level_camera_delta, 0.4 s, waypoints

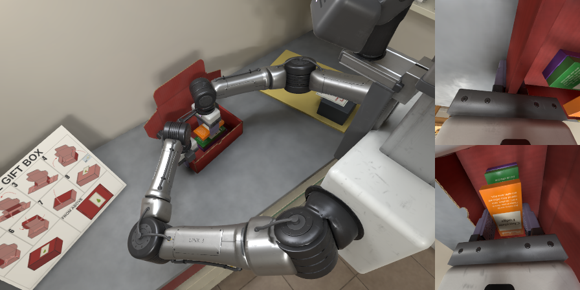R -99 792 608, 0 100 1, -69 0 72, 51. L -184 851 497, 0 100 0, 71 0 71, 9. Base. Camera 880, -7 83 55, 100 8 0

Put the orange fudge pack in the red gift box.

R500535500500500500490 L500500500500500500491 B500500500
